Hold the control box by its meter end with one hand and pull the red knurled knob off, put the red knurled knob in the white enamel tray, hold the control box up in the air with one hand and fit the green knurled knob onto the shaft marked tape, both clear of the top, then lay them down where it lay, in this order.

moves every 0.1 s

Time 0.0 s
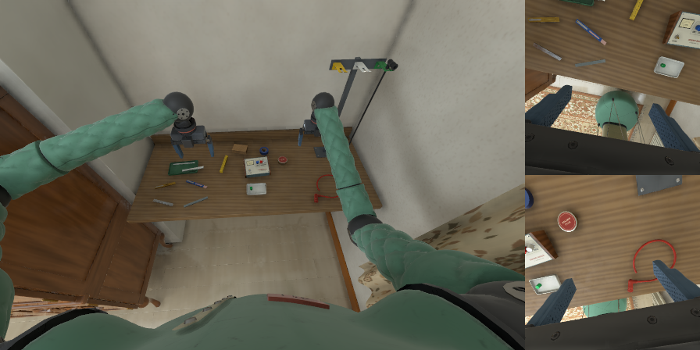C553 R562668425500600500600500507110e591661308 L437644383500600500600500507110e339594300

R501500498 L501500498500500500468
R496502499500503500500e493491515 L504502502499500498500
R490504497500507500500 L509504505498500494500
R479509498501514500500 L516508514495501487500
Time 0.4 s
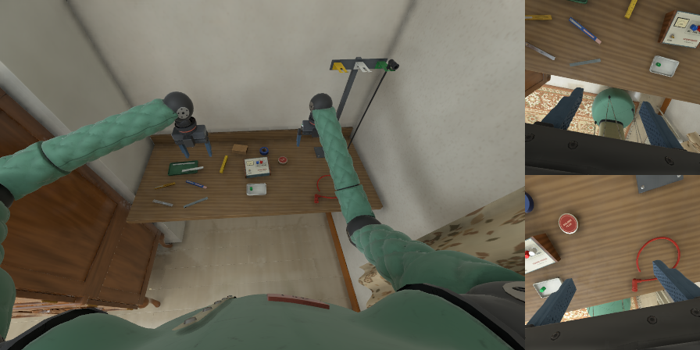C553 R560669424501600500600499502110e590661306 L439645384504600498600496507080e340595299

R467515500501522500500 L523514525492501480500
R459521502500527500500 L527520534491501475500
R456523503500529500500 L527522538492501472500
R454523504500530500500 L525524541493500470500
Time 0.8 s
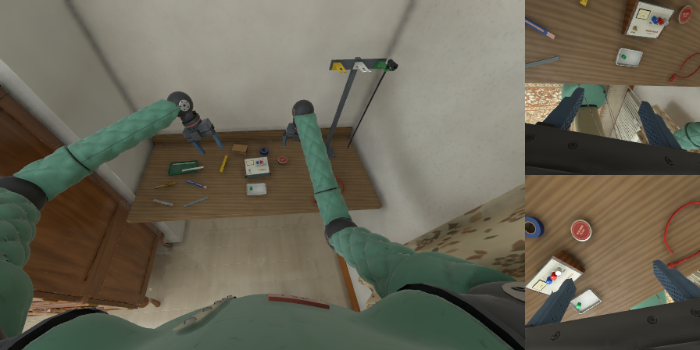C553 R541678425500600500592500460110e572665306 L450654400542589484591458508078e348605304

R454522503500530500500 L521526540495498470500
R455521503501530500500 L517527539498497470500
R454521502501530500500 L511529537500495470500
R454521502501530500500 L503531534503493470500
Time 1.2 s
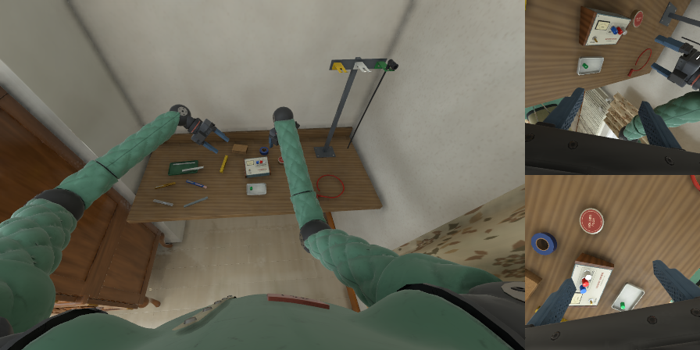C553 R524686427500600500569500428110e550665304 L456663415573566484568428513078e361621305

R455521502501530500500 L496534531507492471500
R456521503500530500500 L489536528510490472500
R459520503500528500500e471480519 L484536522511489474500e549535506
R466516502501523500500e487482521 L481537518511488476500e551530510
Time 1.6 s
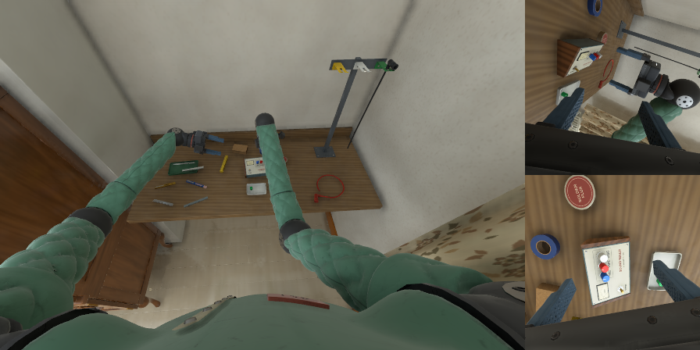C553 R503696428500600499527499404110e532662303 L450679429596527503527404508078e374639301

R478512501501516500500e496484521 L481537516510487477500e557525516
R489506500501509500500e500485521 L486532511508489480500e556516522
R497503499 L492523507505492486500
L497512503502495492500
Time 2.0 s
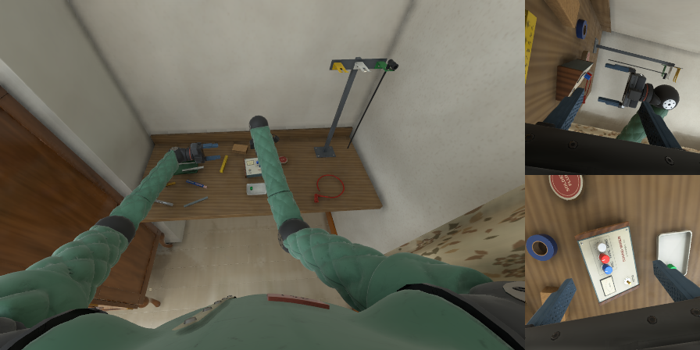C553 R498698428501600500515500401110e531662303 L444690434599503517503400501078e387649299

hold
R501500499
L501500499
R501500500
hold
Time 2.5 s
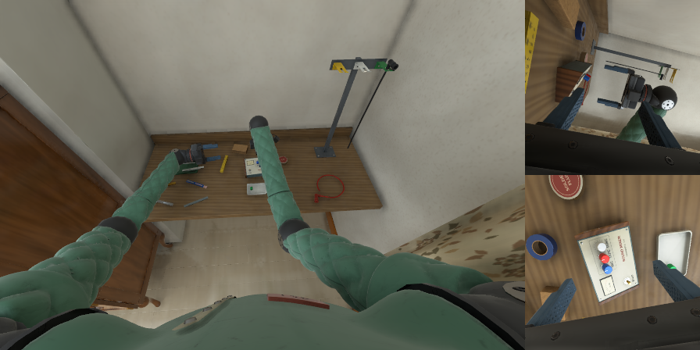C553 R498698429500600500515500401110e531662304 L444691434598500519500400500078e389650299

hold
R502500499 L502500499
hold
R502500499
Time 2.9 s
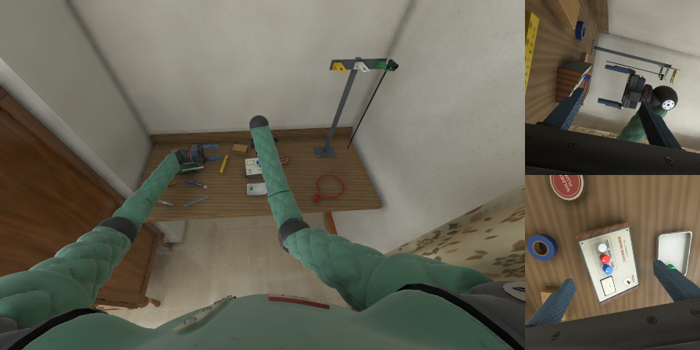C553 R498698429500600500516500401110e532662304 L444692434598500519500400500078e389650299

hold
hold
R501505499 L501499499
R500511500
R500519500500500501500
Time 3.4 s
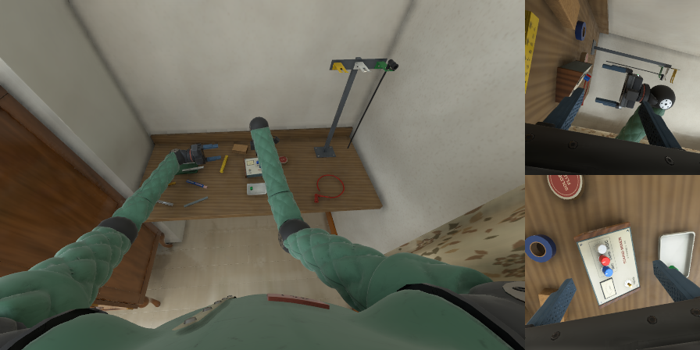C553 R498701429500600500516500401110e532662303 L444692434598500519500400500078e389650299

R499525500
R500529499
R500531499
R501530499500500500500
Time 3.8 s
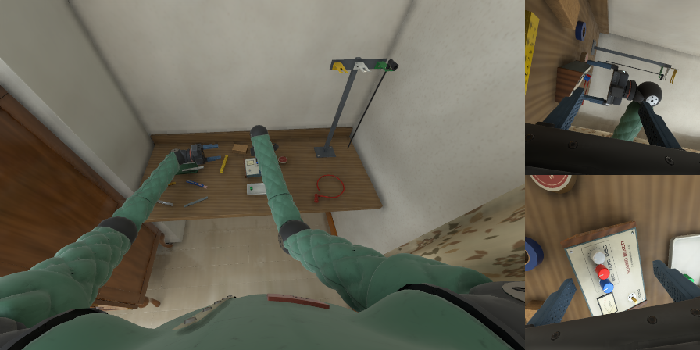C553 R498713429500600500516500401110e532662303 L444692434598500519500400500078e389650299

R501528499 L501499499501500500500
R501524499
R501520499
R501513499
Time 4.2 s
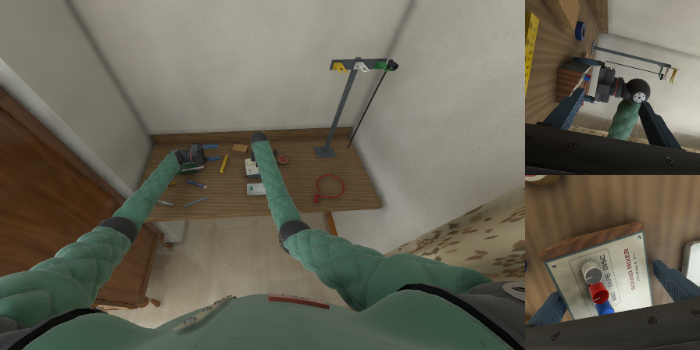C553 R498722429500600500516500401110e532662303 L444692434598500519500400500078e389650299

R501508499
R501503499
hold
R501500499500500500460
R501500500500500500460
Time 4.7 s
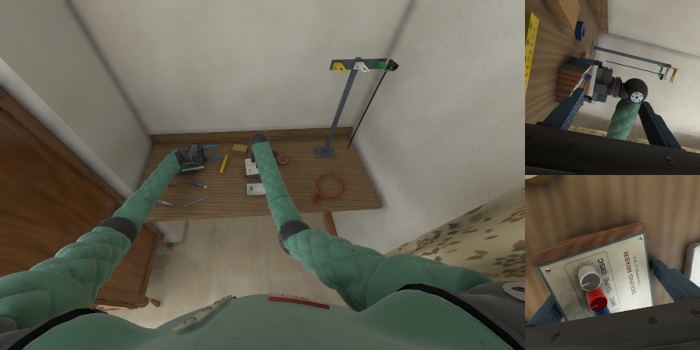C553 R498724429500600500516500401110e532662303 L444692434598500519500400500078e389650299

R501500500500500500460
R501501499500500500460
R501501499500500500490
R501501499500500500490
R501501499500500500490
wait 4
R501496499
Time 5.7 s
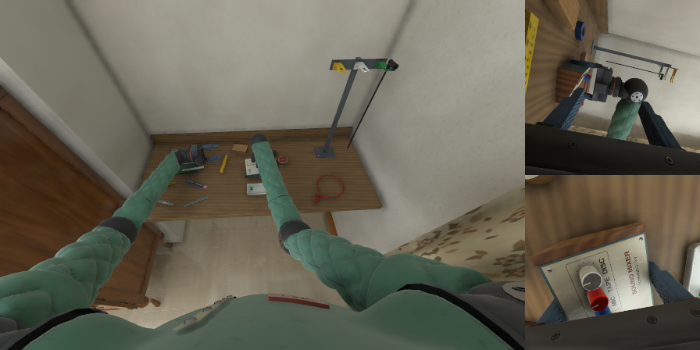C553 R498724429500600499515500401092e532662303 L444692434598500519500400500078e389650299

R501490499 L501499500
R500479500 L501498500
R498471499499499500500 L501497500501499500500
R491467499496499500500e495476533
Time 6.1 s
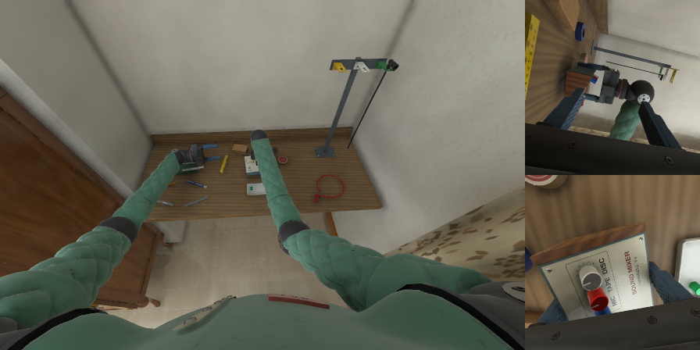C553 R498718428500600499516499401092e531662302 L444692434598500519500400500078e389650299

R483466500492499499500
R473468500488499498500
R465469499484498497500e484445561
R462469499483498497500e484436565
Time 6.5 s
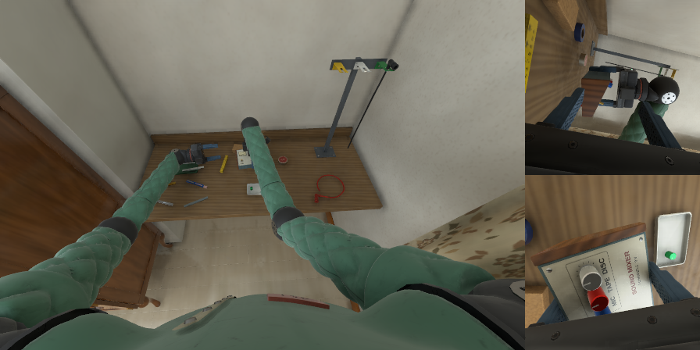C553 R486704428503598482518482403092e526652314 L444691434598500520500400500078e389650299

R468467502485499498500
R474470503490499499500
R483477502494499500500
R492481504
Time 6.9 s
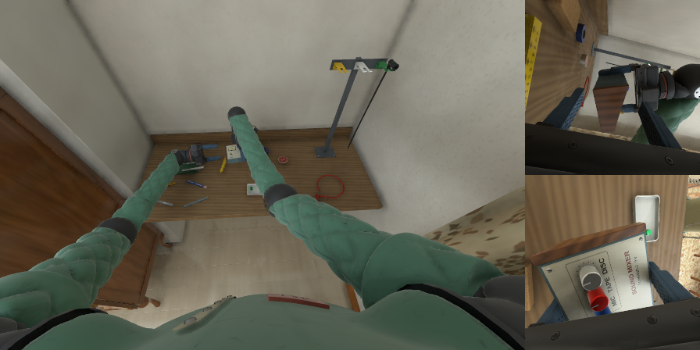C553 R476696428507593465518464408092e519639325 L444692434598500520500400500078e389650298

R497482506 L504495498
hold
hold
R499482509 L508496500
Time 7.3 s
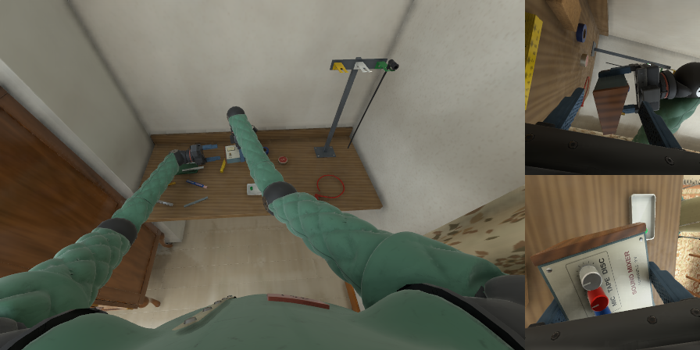C553 R475695427508592462518461410092e518638325 L444692433598500520500400500078e389650298

L511497499
L517498499
L522499500
L527498502
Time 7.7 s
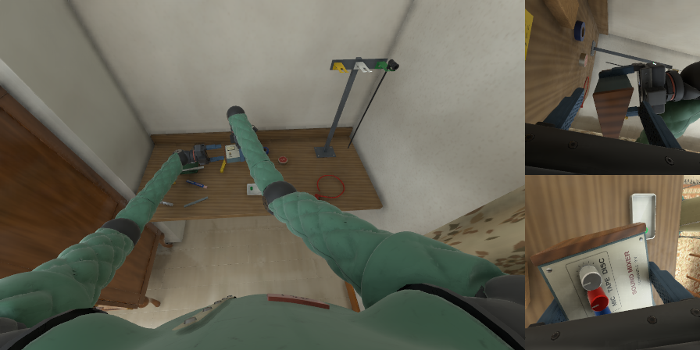C553 R474695427508592462518462409092e519638325 L449692434598500520500400500078e392652298

L529498503500500501500
L529498504
L528498504
L523498503
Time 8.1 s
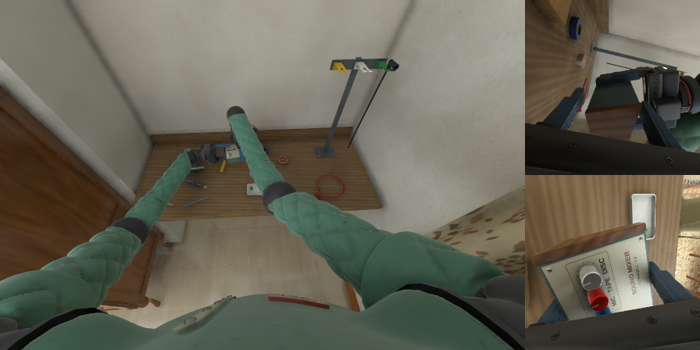C553 R475695427508592462518462410092e519638325 L461692436598500520500400500078e397653300

L519498502e529485534
L513498501e525485533
R499483508 L507498501
hold
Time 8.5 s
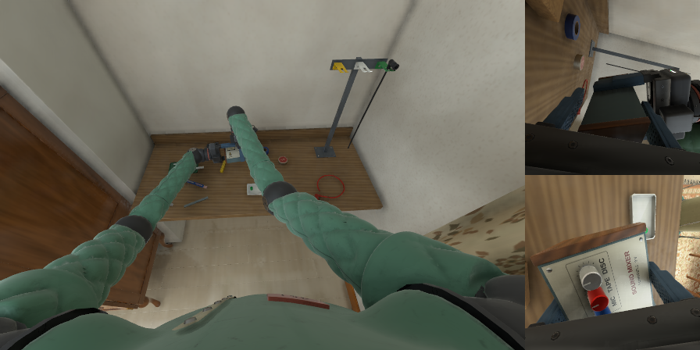C553 R474695427508592462518462410092e518638325 L467693437598500520500400500078e399653301

hold
L502496499501500500460
L503496499501500500460
L503497499501500500460
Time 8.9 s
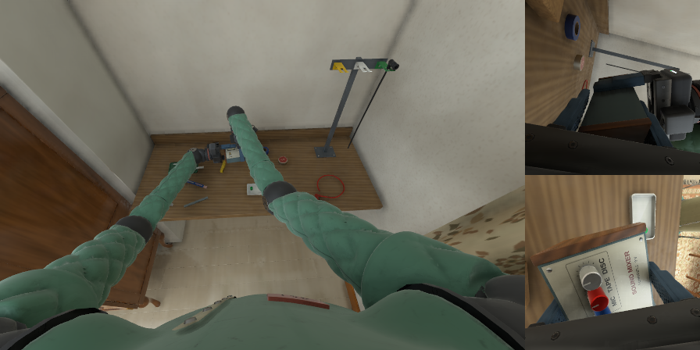C553 R474695427508592462518461410092e518638325 L467693437598500520500400500058e399653301

L502497500501501500460
L502496500501501500490
R499478510505500501500 L502493501501500499490
L502496499501500500490
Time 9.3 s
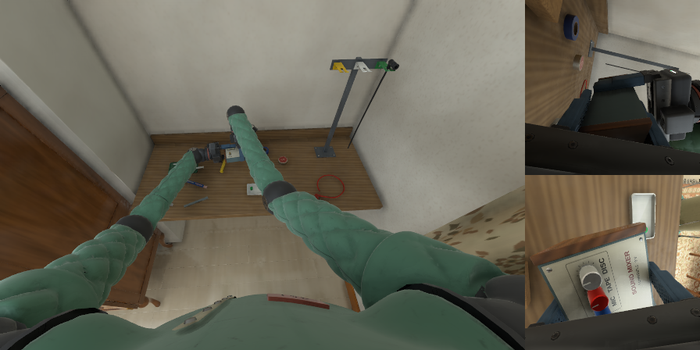C553 R474695427507592462518462409092e518637326 L467692437598500520500400500058e399653301

L503501497
hold
hold
L502494501
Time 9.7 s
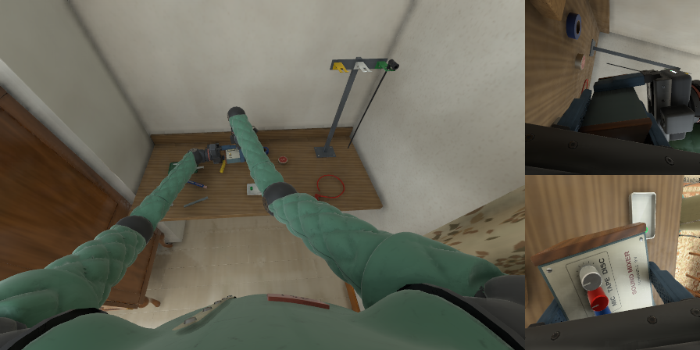C553 R474696427507592462518461410092e519638325 L467693436598500519500400500058e399653301

hold
hold
R500487505503500501500
hold
